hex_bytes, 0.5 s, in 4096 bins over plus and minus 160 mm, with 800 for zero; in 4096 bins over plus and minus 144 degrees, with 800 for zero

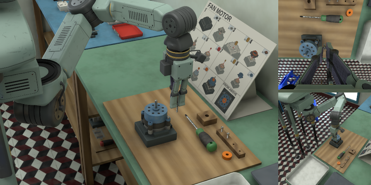R 107 684 993, 1 100 0, 39 0 -92, 8. Base. Camera 864, 0 55 83, 100 0 0

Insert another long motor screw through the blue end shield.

51565085D8017FE806FFF800800800
